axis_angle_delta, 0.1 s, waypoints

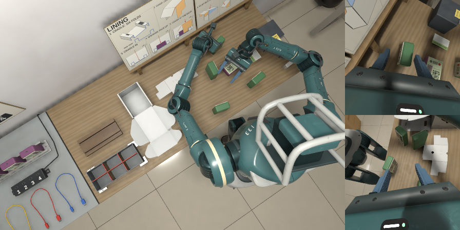R 390 -3 228, -38 57 -73, 84 55 0, 64. L 619 -49 129, 31 -60 -74, -88 -47 0, 64. Base. Camera 153 347 1267, 14 -5 -99, -32 -95 0

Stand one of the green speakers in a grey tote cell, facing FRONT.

right position: 0.0 0.1 0.0; rotation: -0.27 0.05 -0.96 0.5
left position: 0.0 0.2 0.1; rotation: -0.70 -0.28 0.66 0.5
base: 0.0 -0.3 -0.6
